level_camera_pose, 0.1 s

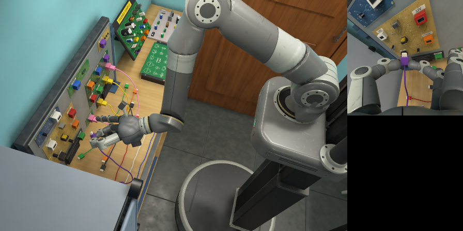R -173 884 481, -93 35 -12, 10 56 82, 13, tips 0 -20 157, 30 108 170, 0 16 160, -30 96 176. Base. Camera 1946, 10 83 56, 99 -11 0
R457721370407535488510556582013t500500500i500500500m500500500r500500500 B500500500

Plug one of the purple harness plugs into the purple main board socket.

R457719377404528506520549585000t500504498m500493497
